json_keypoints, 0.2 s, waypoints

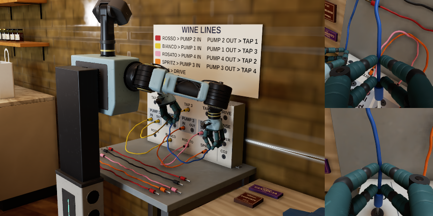R 455 -266 124, 3 0 -100, -4 100 0, 1, tips 19 -7 133, 19 10 132, -19 10 132, -19 -9 132. L 335 -117 240, 19 -29 -94, -35 87 -34, 1, tips 19 8 132, 19 -9 132, -19 -10 132, -19 10 132. Base. Camera -872 -1325 663, 67 71 -21, 73 -68 1
{"right": {"points": [451.1, -266.5, 244.1, 455.3, -276.5, 124.1, 454.5, -255.7, 124.2], "thumb": [18.7, -6.6, 132.5], "index": [18.6, 10.4, 132.2], "middle": [-18.6, 9.9, 132.2], "ring": [-18.6, -9.4, 132.1]}, "left": {"points": [311.6, -82.4, 352.0, 331.3, -107.8, 236.0, 338.6, -126.0, 243.1], "thumb": [18.6, 7.9, 132.3], "index": [18.6, -9.1, 132.5], "middle": [-18.6, -9.9, 132.1], "ring": [-18.6, 9.7, 132.1]}, "base": [0.0, 0.0, 0.000]}

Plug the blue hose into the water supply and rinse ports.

{"right": {"points": [456.5, -266.6, 244.6, 460.9, -276.5, 124.6, 460.1, -256.5, 124.6], "thumb": [18.7, 2.5, 128.5], "index": [18.6, -1.1, 127.2], "middle": [-18.6, -1.2, 127.3], "ring": [-18.6, 0.9, 127.9]}, "left": {"points": [311.5, -82.3, 352.2, 331.2, -108.2, 236.2, 338.3, -125.7, 243.0], "thumb": [18.6, -1.7, 128.3], "index": [18.6, 3.7, 127.3], "middle": [-18.6, 1.9, 127.1], "ring": [-18.6, -1.1, 128.0]}}
